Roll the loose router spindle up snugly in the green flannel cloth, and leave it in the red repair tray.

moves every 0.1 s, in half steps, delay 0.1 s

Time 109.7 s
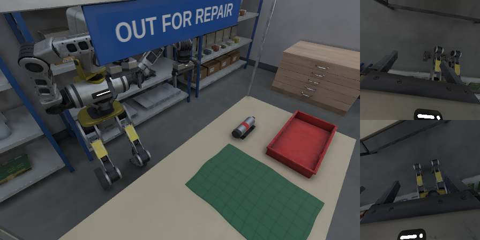C540 R443600415500600500423500436110e373559403 L503624478500600500423500436110e474581543

hold
R500496500 L500496500
R500484500e500484500 L500484500e500484500
R500470500e500466500 L500468500e500468500
R500456500e500458500 L500456500e500458500
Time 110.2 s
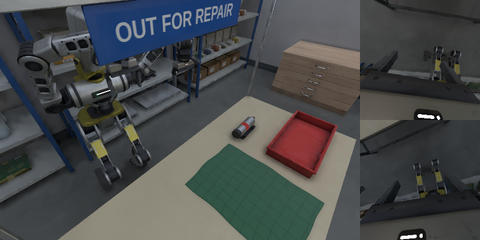C540 R443596415500600500423500436110e373555403 L503620478500600500423500436110e474577543

R500448500e501458501 L500448500e499454499
R500450500e501458501 L500450500e499454499
R500456500e500458500 L500458500e500458500
R500460500e500458500 L500460500e500458500
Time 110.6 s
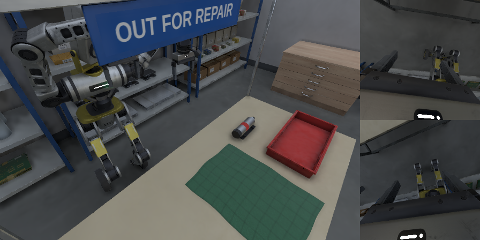C540 R443585415500600500423500436110e373546403 L503610478500600500423500436110e474567542

R500460500e500458500 L500458500e500458500
R500460500e500458500 L500458500e500458500
R500460500e500458500 L500460500e500458500
R500462500e499458499 L500464500e501460501
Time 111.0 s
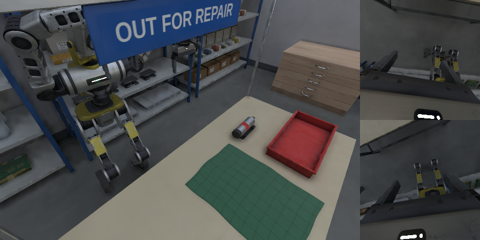C540 R443576415500600500423500436110e373537403 L503600478500600500423500436110e474558542

R500472500e497460497 L500472500e503464503
R500486500e497476497 L500486500
hold
hold
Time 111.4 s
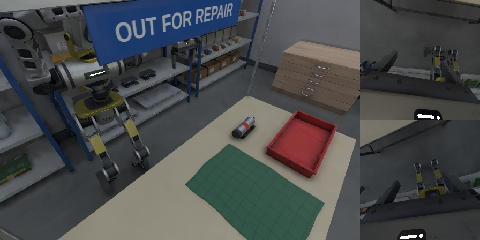C540 R443573415500600500423500436110e373531403 L503597478500600500423500436110e474553543

L500498500
hold
R499500499500500500460 L500500500500500500470
R484512488499500499460 L501506499499500499500
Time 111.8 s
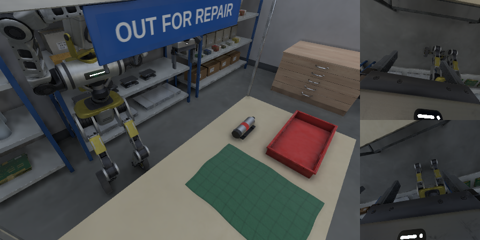C540 R442573415500600500423500436105e373532403 L503597478500600500423500436099e474553543

R465526472496500496460 L503514500497500497500
R446538457493500495460 L504520499495500497500
R434548446492500494463 L504524499493500495500
R428552443491500492500e414516440 L506530498493500493500
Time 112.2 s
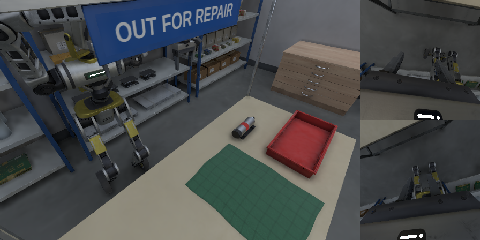C540 R432581406504600496423500436028e359531394 L504601477503600496423500436080e475557545

R425552443491500492500e418532431 L506534498491500492500
R427554442492500494500e419536438 L507536499491500492500
R427554442492500494500 L508538501489500491500
R427554442491500492500e417550451 L509540498489500491500
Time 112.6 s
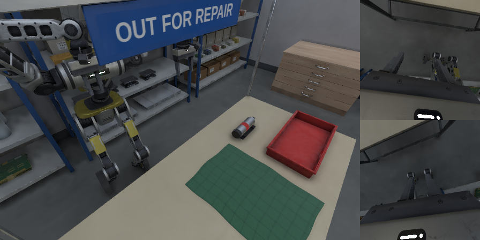C540 R416593394510599489423501436028e341538381 L506609477509599489423500436080e475564550

R427552442491500492500e416560454 L507540496489500491500
R426554440490500495500 L507540496491500492500
R425554443490500495500e414576467 L507538499489500491500
R427552442491500492500e414590472 L508538501489500491500
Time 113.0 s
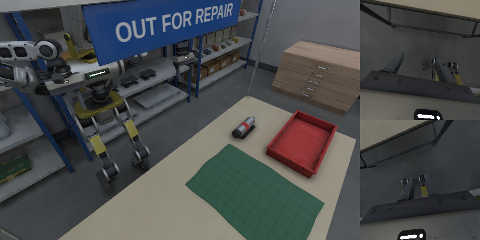C540 R400605381515597482423500436028e321553372 L507618477515597481423500436080e473569554

R427552442491500492500e410594486 L507538499491500490500
R427554442490500495500e411598499 L507540499492500491500
R427554442490500495500e416614508 L507540499491500492500
R427554442492502494500 L509538498489500491500
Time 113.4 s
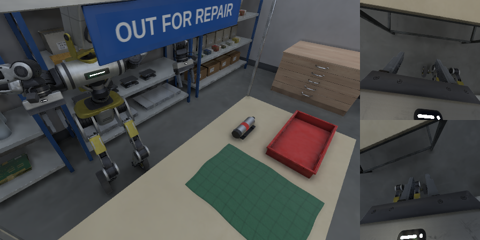C540 R384617368521595476424500435028e302576371 L509627476522594474423500436080e470569557

R426552440491502492500 L507536499489500491500
R426552440489500494500 L506532500491500492500
R426552440490500495500 L507528499492500494500
R427552442490500495500e457608575 L507526499493500495500
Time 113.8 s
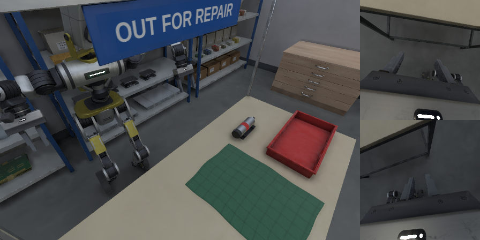C540 R368628355526591469423501436028e287603383 L511634476527590467423500436080e467569558

R430550445490500495500e470596578 L506522500496500496500
R440542454493502495500e482570564 L503516500496500496500
R455532465495502497500e489542547 L501514499
R476516479e494520524 L501508499499500499500
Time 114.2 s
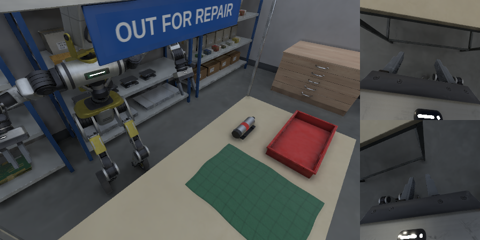C540 R355638346530589464423500436028e282620397 L512638476530589464423500436080e467569559

R492504491
hold
R500500500
hold
B500500504
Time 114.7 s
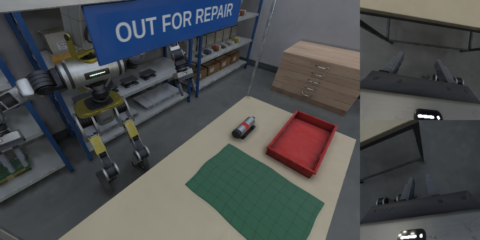C540 R354638345530588464423500436028e282620398 L512638476530588464423500436080e467569559

B500500514
B500500526
L500500503 B500500538
B500500548
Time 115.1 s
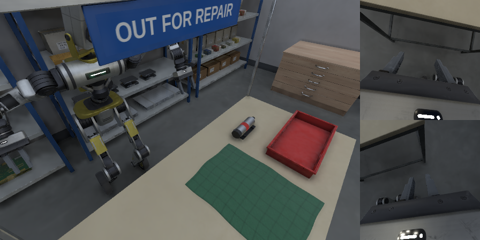C540 R363638343532588466428500431028e287620391 L511638485532589467428500431080e461569565

R503500500 B500500556
R503500500500498500500 L500500503500498500500 B500500564
B500500570
R500500500 B500500574
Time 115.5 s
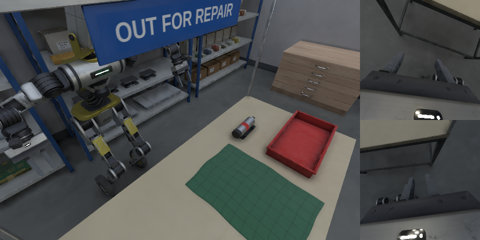C540 R389638342538588473443500418028e305620375 L506638510538588474443500418080e441569578

B500500577
B500500578
B500500576
B500500573
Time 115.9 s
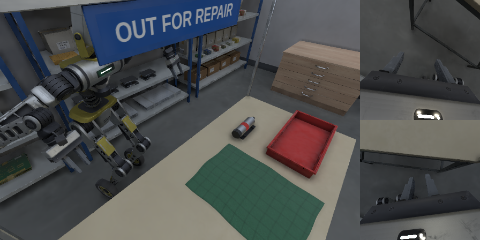C540 R419638348543588483464500407028e330620360 L494638539544588483464500407080e415569590

B500500568
B500500562
B500500554
L501500499 B500500544
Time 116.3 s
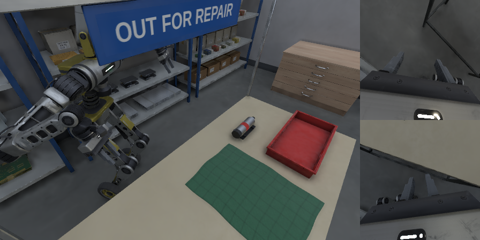C540 R442638358546589491482500402028e352620352 L480638559546588492482500402080e392569594

R499500499 B500500533
B500500522
B500500511
R497500500 L501502499500502500500 B504500503
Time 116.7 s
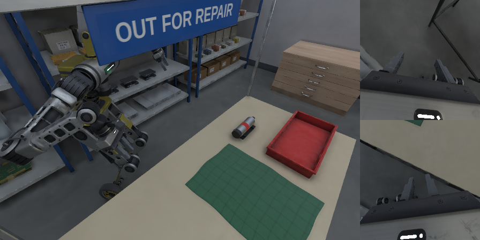C540 R451638362546588495489500401028e361620351 L473638566546588495489500401080e384569595

B513500500
R501502499500502500500 L501502499500500500500 B526500500
R504502499 B537500500
R503502500500500500500 B547500500
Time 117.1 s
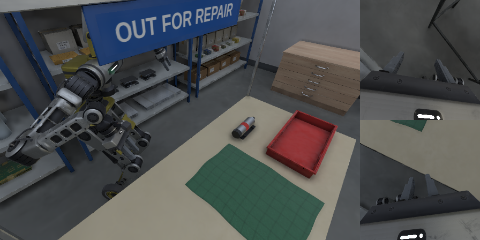C540 R460638361547588494488500401028e371620350 L483638565547588495489500401080e394569594

B555500500
B561500500
L503500500 B564500500
B564500500
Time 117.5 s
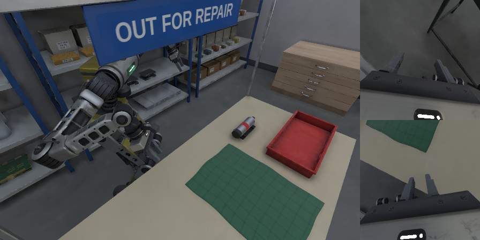C540 R486638358547588494489500401028e396620347 L509638562547588495489500401080e419569591

B563500500
B559500500
B553500500
B545500500
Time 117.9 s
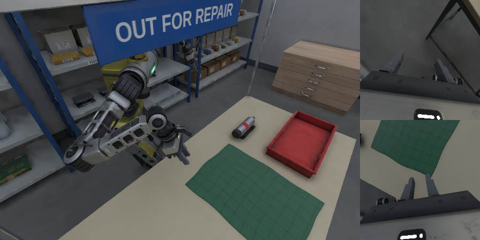C540 R512638355547588494489500401028e422620344 L535638559546588495489500401080e445569588

B535500499
B524500499
B512500500
B503500498
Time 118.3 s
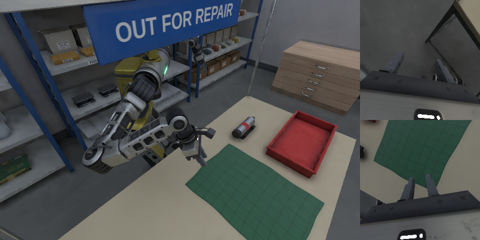C540 R523638354547588494488500401028e434620343 L547638557546588495489500401080e457569587

B499500490
B499500480
L501500499 B500500470
R499500499 B501500460
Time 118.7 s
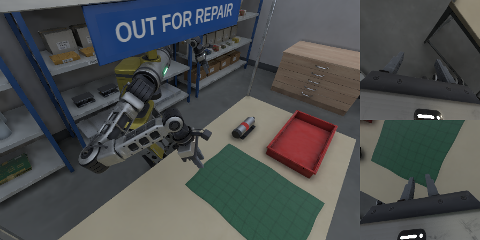C540 R516638350546588492483500401028e426620344 L551638552546588492483500401080e463569586

L500500497 B501500451
B501500444
B500500437
B500500431
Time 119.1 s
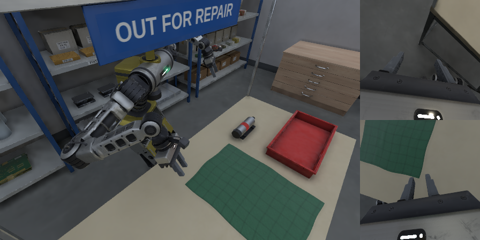C540 R496638341544588484467500406028e407621350 L565638534544588485467500406080e484569583

R499500499 B500500427
L501500499 B500500423
B500500421
R499500501 B500500420
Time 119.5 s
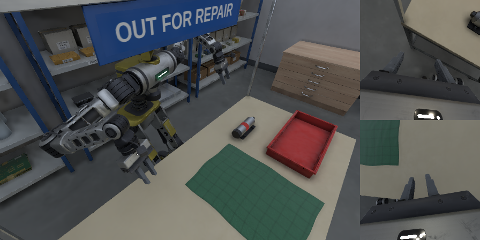C540 R466638334540588474446500416028e381621364 L578638506539588475446500416080e511569572

B500500421
B500500423
B500500426
B500500430
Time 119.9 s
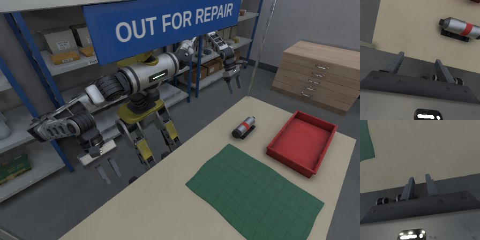C540 R435638335533588466428500431028e360621384 L584638476533588466428500431080e534569556

B500500436
R501500499 B500500443
B500500450
L500500503 B500500458
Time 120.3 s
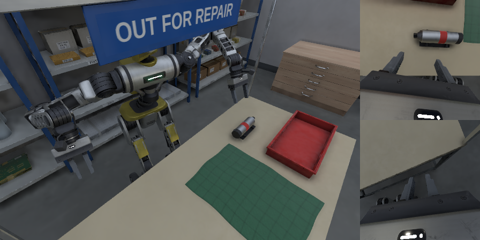C540 R412638340526588461417500445028e347621402 L584638453526588461417500445080e549569540

B500500468
B500500478
R503500500 B500500488
L501500501
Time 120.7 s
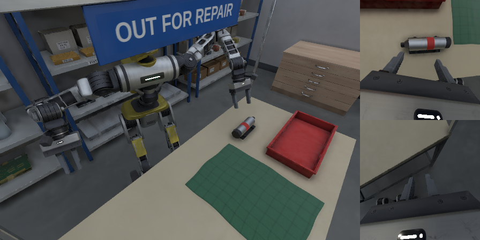C540 R403638343523588459413500451028e342620410 L582638443523588459413500451080e554569533

hold
hold
hold
R526504499 L500502494506510498500
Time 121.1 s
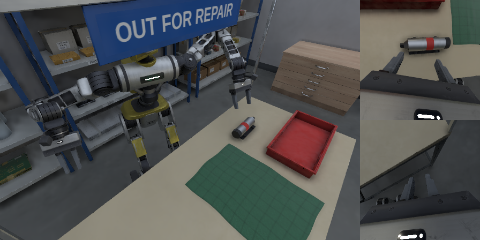C540 R404638343523588459413500451028e342620409 L583638444523588459413500451080e554569533

R554506500 L502504487513522497500
R577508499e501428441 L503508482520534496500
R592510498e510406421 L504510480523540493500
R599512500e530402407 L504510478523544493500
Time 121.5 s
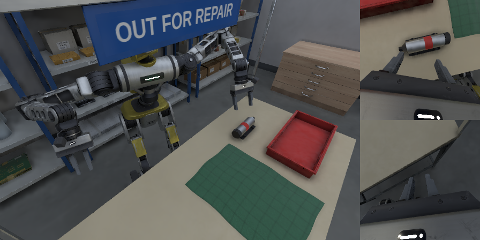C540 R419640343522588459413499451028e343606397 L583640440518592467404509473080e561574528

R601512499e548408404 L504510475524548494500
R601512499e564420403 L504510475523548496500
R601512499e583430407 L504510478523548499500
R602512500501498499500e596438415 L504508478523548499500
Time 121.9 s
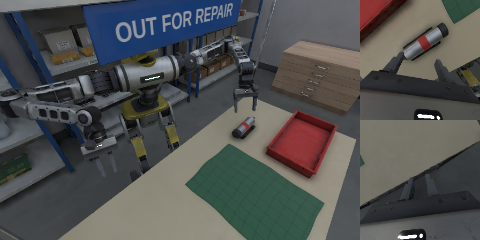C540 R441643343522588459413499451028e357588375 L584642435511597478401513511080e571587519

R602510498 L506510476521550500500
R602512498 L503510476520550501500
R601512499 L503508476520550501500
R596510500 L504506478518546503500
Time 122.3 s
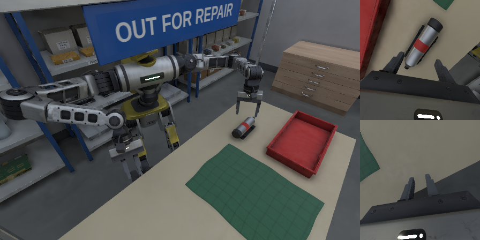C540 R463646343522589459413500451028e381579361 L585644430504599491413508548080e577607505

R589508498 L503506482514540504500
R571508499e575490482 L502506487511530503500e507512462
R551506500 L502504490510522502500e506498476
R527502500
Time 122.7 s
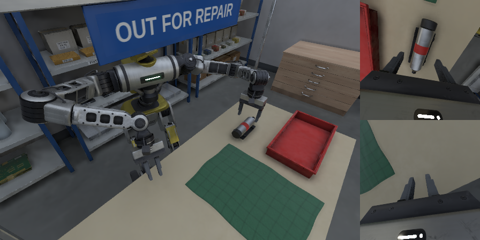C540 R479648343523589459413500451028e398577356 L585645427500600500427500569080e579611495

hold
hold
hold
hold
L497528500500502500500
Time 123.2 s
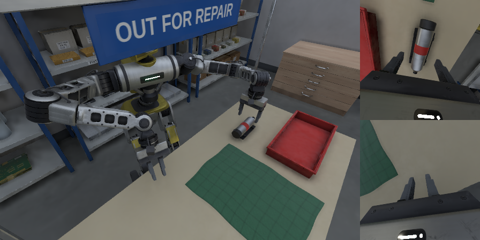C540 R480648343523588459413500451028e399577356 L585645426500600500428500569080e579611495

L494554500
L494564500
L497562500499500499500
L500556500
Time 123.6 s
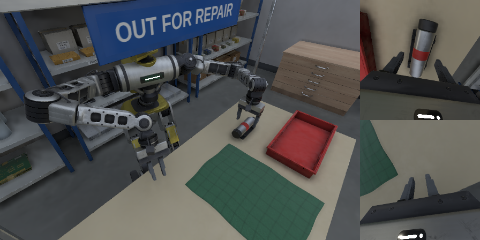C540 R480648343523588459413500450028e399577356 L584656426500600500429500570080e578613497

L500546500
L500526500
L500508500
hold
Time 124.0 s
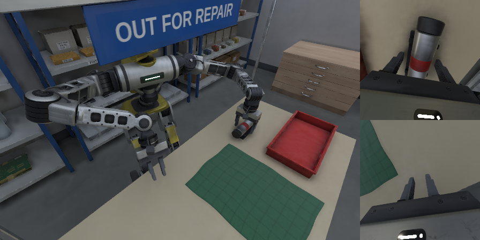C540 R480648343523588459413500451028e399577356 L584664426500600500429501570080e578615498

L500500500
L500500500500500500460
L500500500500500500460
L500500500500500500460
L501500499500500500490
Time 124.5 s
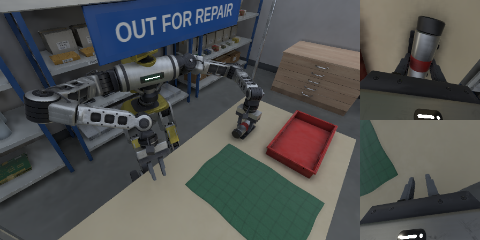C540 R480648343523588459413500451028e399577356 L584664426500600500429500570047e578615498

L501496499500500500490
L501472499500500500490
L500444494
L494418476497500497500
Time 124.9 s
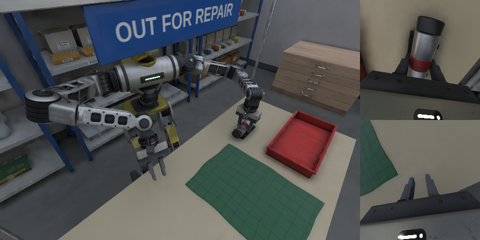C540 R480648343523589459413500451028e399577356 L584662426499600501429499570048e578614497

L483408454496500496500
L475436426493500495500e509504425
L469470407492502494500e506498417
L466490399493502493500e500502409
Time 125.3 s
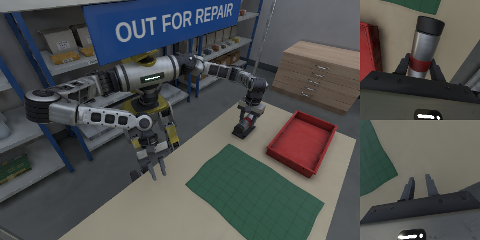C540 R480648343523588459413500451028e399577356 L581649414502600497429504570048e580615482

L467490396492500494500e491506406
L465490397492500494500e484508407
L464490399491502492500e478506409
L462488397491502492500e474498411
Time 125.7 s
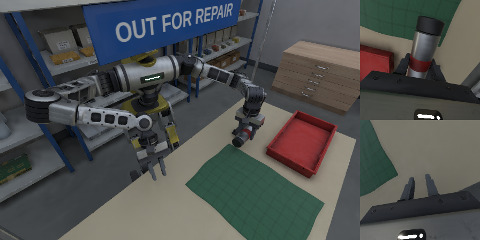C540 R480648343523588459413500451028e399577356 L574649392507599493429510570048e576617462

L464488396491500492500
L465488397491500492500
L465488397491502492500
L465488397493502493500
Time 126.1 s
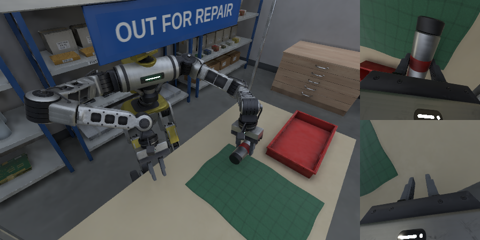C540 R480648343523588459413500451028e399577356 L566649370512598487430518570048e568616443

L465492400492500494500
L468510413492500494500
L476528433492502494500
L487538464
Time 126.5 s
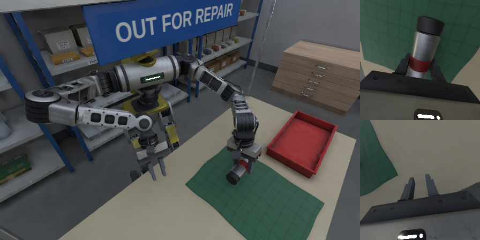C540 R480648342523588459413500451028e399577356 L560653350517597483432524569048e557614429

L495534488
L499516499
L499498501
L499488501
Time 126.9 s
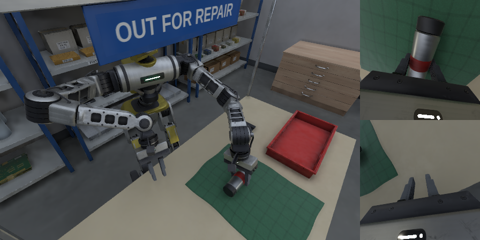C540 R480648343523589460413500450028e399577356 L559661347517597482432525569048e555617428

hold
hold
hold
L499486501
hold
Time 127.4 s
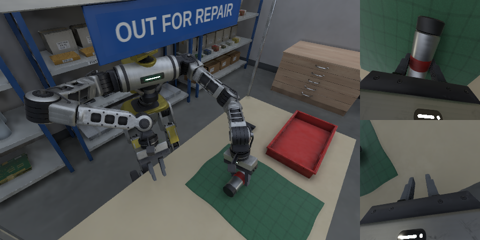C540 R480648343523589460413500451028e399577356 L559660347517597482432525569048e556617428

hold
L499488501
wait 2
L499506501500498497500
L499522501
